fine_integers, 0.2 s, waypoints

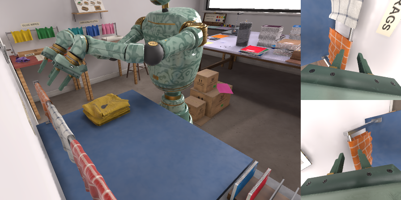R 747 -121 1065, 70 13 -71, -71 -5 -71, 41. L 733 87 1071, 72 -6 -70, 70 5 71, 40. Base. Camera 784 887 1376, -48 -73 -50, -82 57 -4
74697,-12121,106530,-18211,16328,-6188,4080,73334,8723,107117,17017,17532,6596,4008,0,0,0

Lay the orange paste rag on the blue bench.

76911,-12434,103030,-18195,16324,-6204,4080,75137,8694,103617,17000,17556,6554,4008,30,6,0
